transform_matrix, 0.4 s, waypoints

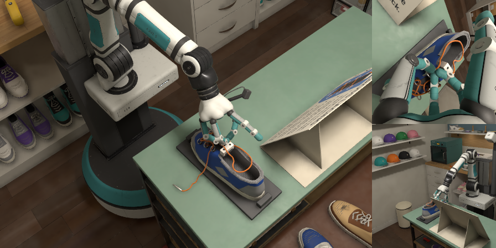R 632 31 118, 59 -11 -80, -2 -99 12, 4, tips 0 -9 132, 105 -34 136, 7 7 133, -6 9 133, -105 -34 136. Base. Camera 1087 -420 1114, -48 33 -81, 66 75 -8
matrix: 0.805 -0.024 0.593 0.632 0.054 -0.992 -0.113 0.031 0.591 0.123 -0.797 0.118; gripper: 0.004; thumb: 0.000 -0.009 0.132; index: 0.105 -0.034 0.136; middle: 0.007 0.007 0.133; ring: -0.006 0.009 0.133; little: -0.105 -0.034 0.136
base: 0.000 0.000 0.000

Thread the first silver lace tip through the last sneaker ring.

matrix: 0.815 -0.043 0.577 0.631 0.054 -0.987 -0.149 0.030 0.576 0.152 -0.803 0.117; gripper: 0.013; thumb: 0.000 -0.014 0.132; index: 0.113 -0.036 0.129; middle: 0.008 0.012 0.133; ring: -0.009 0.013 0.133; little: -0.112 -0.037 0.130
